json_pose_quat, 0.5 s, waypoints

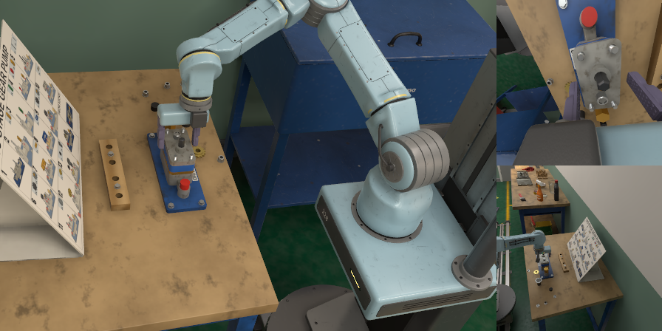R 476 -210 96, 0 17 -99, 100 0 0, 64. Camera 821 788 1071, -32 -65 -69, -94 28 17
{"arm": {"position": [0.476, -0.210, 0.096], "rotation": [0.062, -0.705, -0.704, -0.059], "gripper": 0.064}}

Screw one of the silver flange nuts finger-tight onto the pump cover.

{"arm": {"position": [0.447, -0.217, 0.146], "rotation": [0.061, -0.705, -0.704, -0.060], "gripper": 0.024}}
